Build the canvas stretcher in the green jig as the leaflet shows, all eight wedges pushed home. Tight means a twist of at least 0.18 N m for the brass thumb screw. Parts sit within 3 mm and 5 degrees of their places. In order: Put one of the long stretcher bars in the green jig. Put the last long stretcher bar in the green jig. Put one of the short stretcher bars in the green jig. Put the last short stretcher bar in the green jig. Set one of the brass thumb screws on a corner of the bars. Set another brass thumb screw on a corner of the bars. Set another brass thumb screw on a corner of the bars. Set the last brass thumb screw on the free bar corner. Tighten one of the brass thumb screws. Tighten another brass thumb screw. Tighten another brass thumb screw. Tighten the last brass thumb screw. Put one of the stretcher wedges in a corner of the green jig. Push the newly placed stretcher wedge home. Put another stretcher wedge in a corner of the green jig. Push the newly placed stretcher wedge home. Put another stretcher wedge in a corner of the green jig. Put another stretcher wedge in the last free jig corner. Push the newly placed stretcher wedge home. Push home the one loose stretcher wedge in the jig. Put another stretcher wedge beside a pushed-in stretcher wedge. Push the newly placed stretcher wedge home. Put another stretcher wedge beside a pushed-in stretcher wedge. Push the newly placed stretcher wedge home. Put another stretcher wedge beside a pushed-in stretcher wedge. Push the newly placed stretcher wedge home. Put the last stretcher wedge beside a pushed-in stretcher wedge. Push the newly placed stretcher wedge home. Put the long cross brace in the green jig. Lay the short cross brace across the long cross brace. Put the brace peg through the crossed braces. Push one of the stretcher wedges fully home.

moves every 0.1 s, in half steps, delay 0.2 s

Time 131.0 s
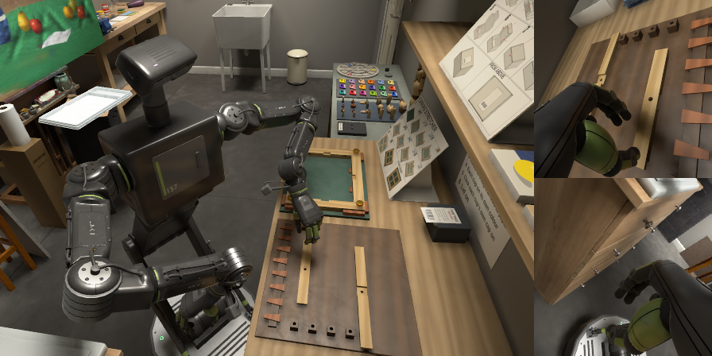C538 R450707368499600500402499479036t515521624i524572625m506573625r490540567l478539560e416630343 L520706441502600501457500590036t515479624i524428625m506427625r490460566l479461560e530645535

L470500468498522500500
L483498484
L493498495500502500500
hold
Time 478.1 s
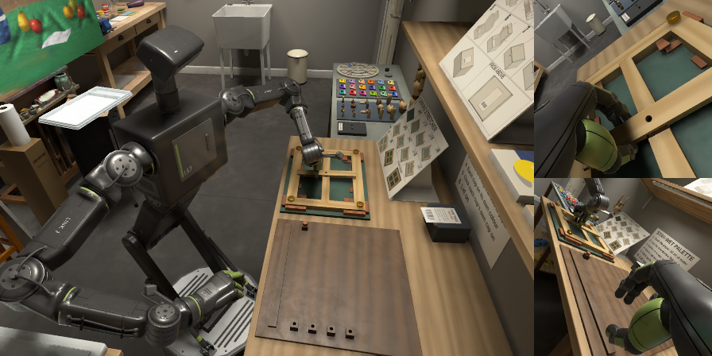C538 R470692383533586538558449564036t515522624i524572625m506572625r490540566l478539559e371645356 L544718545508599512488513402024t514472624i524433625m506433625r490457556l478458551e513642577

hold
hold
hold
L498500502500502500500
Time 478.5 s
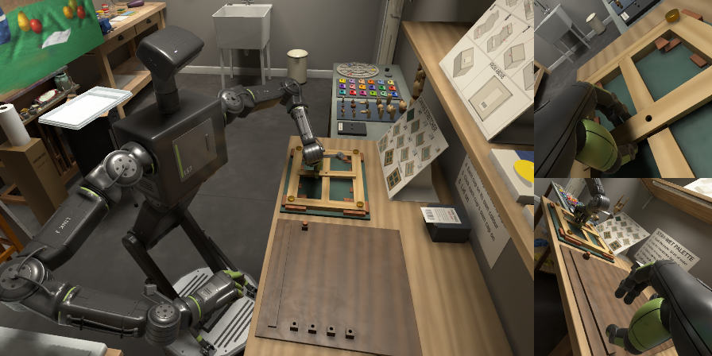C538 R470692383533586538558449564036t515522624i524572625m506572625r490540566l478539559e371645356 L544718545506599511487512402024t515472624i524433625m506433625r490457556l478458551e513642577

L496500501500502502500
L496500501501502504500
L498502500501500506500
L499502496
L499498494
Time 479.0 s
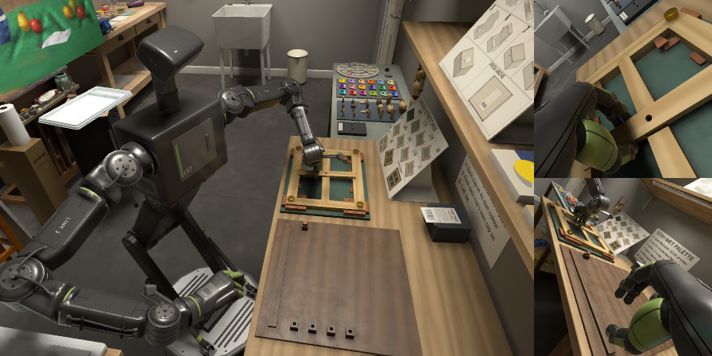C538 R470692383533586538558449564036t515522624i524572625m506572625r490540566l478539559e371645356 L544718545504599512486512402024t515472624i524433625m506433625r490457556l478458551e514642577

L498498498491500502500
L500500502481500502500
L500504502484500501500
L500506502492500500500
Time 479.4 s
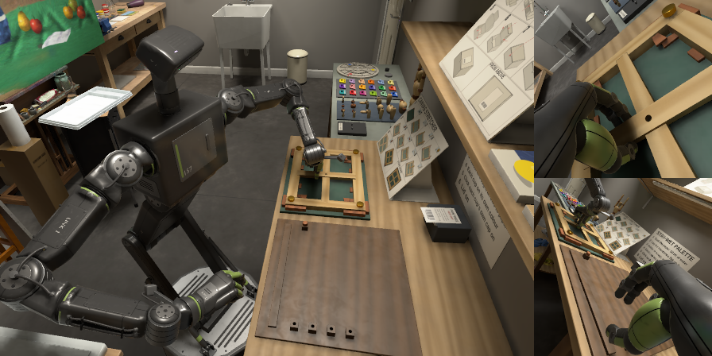C538 R470692383533586538558449564036t515522624i524572625m506572625r490540566l478539559e371645356 L544719545502600508486508401024t515472624i524433625m506433626r490457556l478458551e512641578

hold
hold
Lt502481494i499510497m499511496
Lt501494499i500503499m500504499
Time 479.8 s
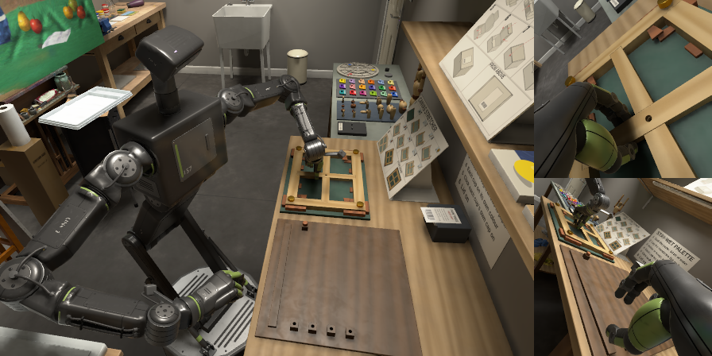C538 R470692383533586538558449564036t515522624i524572625m506572625r490540566l478539559e371645356 L544720545501600502486502401025t515472624i524433625m506433625r490457556l478458551e511640579

L498498500t500501500i500499500m500499500
Lt500503500i500497500m500497500
L498494500t500505500i500495500m500495500
L498488502t500507500i500494500m500495500r500502504l500501504
L500478502t500505500i500497500r500501503l500501503
L500468502m500499499r500502507l501502506
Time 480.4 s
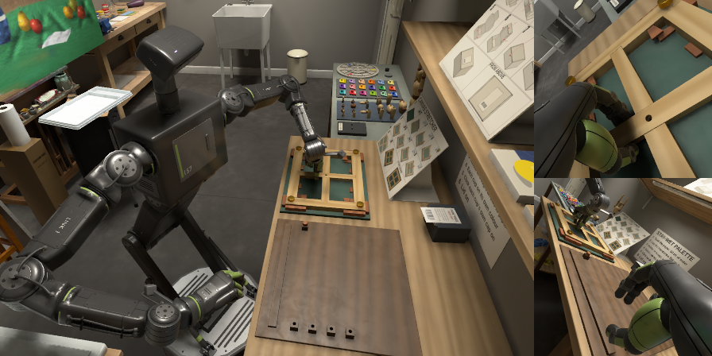C538 R470692383533586538558449564036t515522624i524572625m506572625r490540566l478539559e371645356 L544719544501600502486502401033t515476624i524428625m506428626r490457556l478459551e511639579

L500462500500502500500i500501500r500501504l500500503
L502458492500506500500m500501500r500500504l500500503
L511456474500514500500r500500502l500500502
L523458454500526500500r500500502
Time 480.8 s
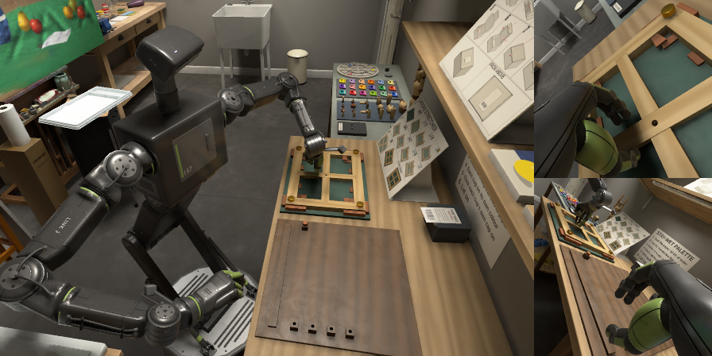C538 R470692383533586538558449564036t515522624i524572625m506572625r490540566l478539559e371645356 L544713544501600502485502401039t515480624i524426625m506426625r490459562l478460557e510637581

L536474428500538500500
L546490409500548500500r500500502l501500501
L548498397500556500500r500501501
L543498392500560500500r500501501e541524445
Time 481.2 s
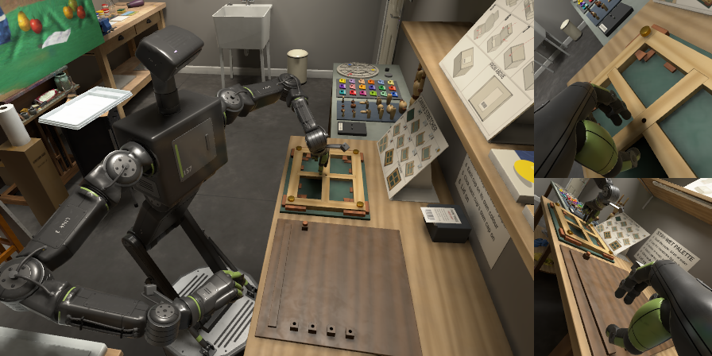C538 R470692383533586538558449564036t515522624i524572625m506572625r490540566l478539559e371645356 L550706532501600502463502407038t515480624i524427625m506427625r490459565l478460558e516641574

L527498391500562500500l500501501
L509498390500562500500
L479498396500562500500
L454498401498562500500
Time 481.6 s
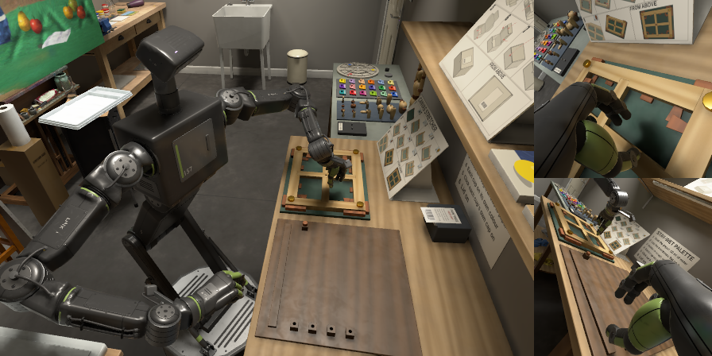C538 R470692383533586538558449564036t515522624i524572625m506572625r490540566l478539559e371645356 L558706509501600502426502433038t515480624i524427625m506427625r490460566l479461559e524646563

L430498411498562500500t500500501
L413500422500562502500
L407498431500556502500e512512472
L412500440498550502500e510512467
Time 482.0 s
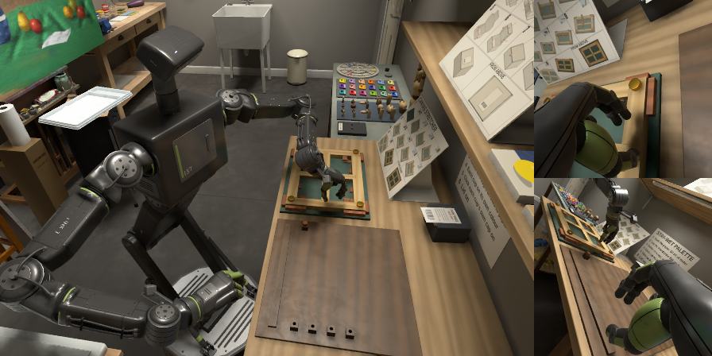C538 R470692382533586538558449564036t515522624i524572625m506572625r490540566l478539559e371645356 L548706488502600502404502473039t515480624i524427625m506427625r490460566l478461560e527651555

L424506451498540502500e508518467
L438516462500530502500e506522469
L462524476500520500500
L482528488500510500500
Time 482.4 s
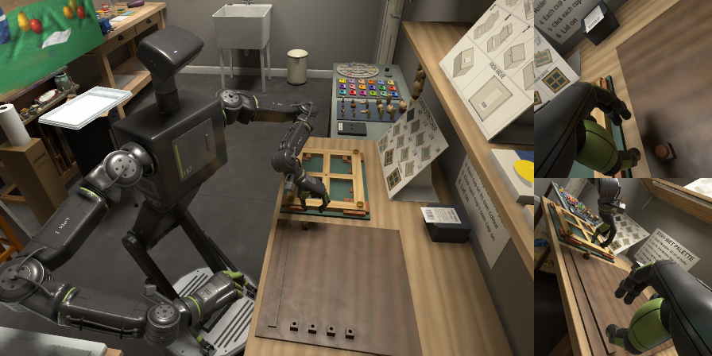C538 R470692382533586538558449564036t515522624i524572625m506572625r490540566l478539559e371645356 L530707475501600501400501508038t515480625i524427625m506427625r490460566l478461560e529654548

L493520497
hold
hold
hold
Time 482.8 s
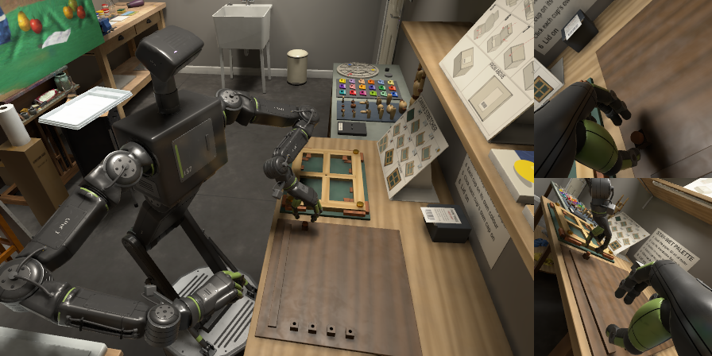C538 R470692382533586538558449564036t515522624i524572625m506572625r490540566l478539559e371645356 L526712472501600501401501515038t515480625i524427625m506427625r490460566l478461560e528657546

hold
hold
L501498504
hold
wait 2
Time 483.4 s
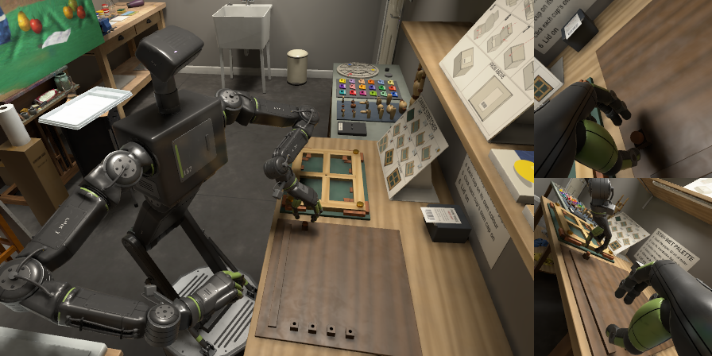C538 R470692382533586538558449564036t515522624i524572625m506572625r490540566l478539559e371645356 L526712472501600501401501514038t515480625i524427625m506427625r490460566l478461560e528657547

L498514502t500494500i500505500m500505500
L498528502
L498530502t500494500i500505500m500505500
L500522502t501496499i500502500m500502499
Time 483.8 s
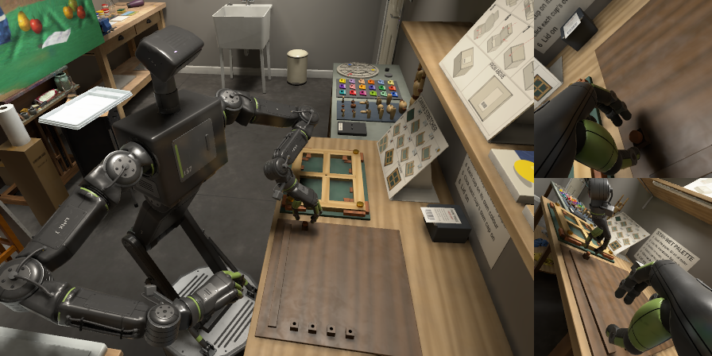C538 R470692382533586538558449564036t515522624i524572625m506572625r490540566l478539559e371645356 L526715472501600502401501514031t515476625i524430625m506430626r490460566l478461560e528658546

L500514502t501488497i499506499m500506498r500500498l500499498
Lt500495499i500502500m500502500r499500500l500500499
Lt501491498i499504499m500504499r500500498l501499498
Lt500506501i500498500m500498501r500500501l501500501
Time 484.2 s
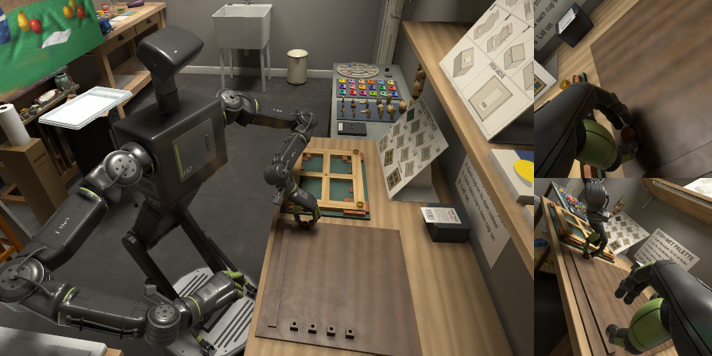C538 R470692382533586538558449564036t515522624i524572625m506572625r490540566l478539559e371645356 L526719472501600502401501514016t515467623i523435625m506436624r490460565l478461559e527660546

Lt500504501i500504500m500504500
Lt499506502i501502501m500503501
Li500503501
Lt500501500i500504500m500504500
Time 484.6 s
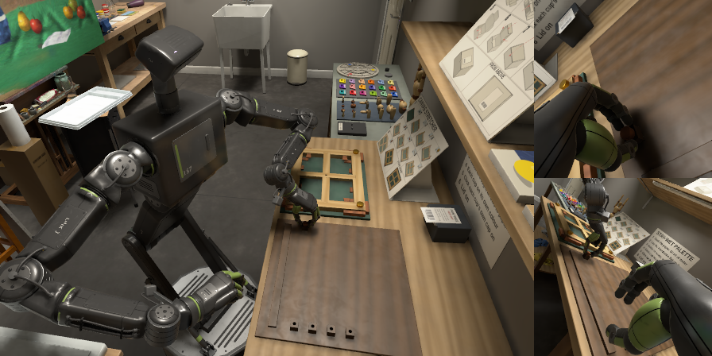C538 R470692382533586538558449564036t515522624i524572625m506572625r490540566l478539559e371645356 L526719472501600501401501514018t515471624i524437625m506438625r490460566l479461559e527660546

Li500506500m500505500
Li500506500m500501500
Li500506500m500500499
Li500507499
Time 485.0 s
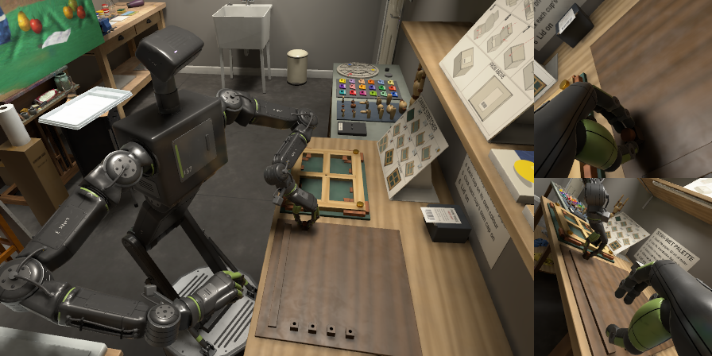C538 R470692382533586538558449564036t515522624i524572625m506572625r490540566l478539559e371645356 L527718472501600501401501514016t515472624i524442626m506439626r490460566l479461559e527660546

Lt500496500i499503499m500504499
Lt501492498i498505497m500506498r500500497l500500498
Lt501491498m500506498l500500497
Lt500492498i499507498m500505499r500500497
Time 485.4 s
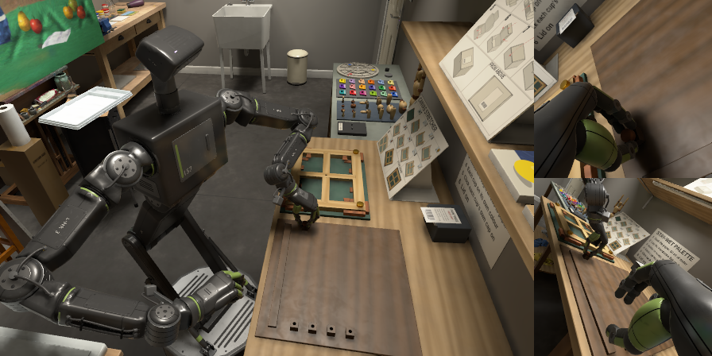C538 R470692382533586538558449564036t515522624i524572625m506572625r490540566l478539559e371645356 L527718472501600501401501514012t515469624i524443626m506442625r490460565l479461559e527660546

Lr500500497l501499497
Lr500500497
Li498507497m499505498r500500497l501499498
Lr500500497l500500498
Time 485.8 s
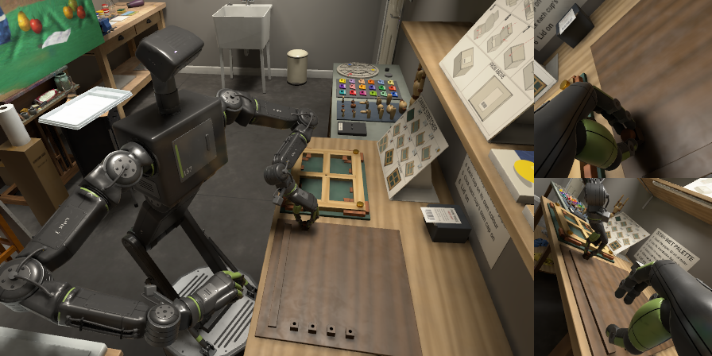C538 R470692382533586538558449564036t515522624i524572625m506572625r490540566l478539559e371645356 L527718472501600501401501514010t516468624i525444626m507442625r490460561l479460555e527660546

hold
Lr500499497l500500498
L497498504
L497492504
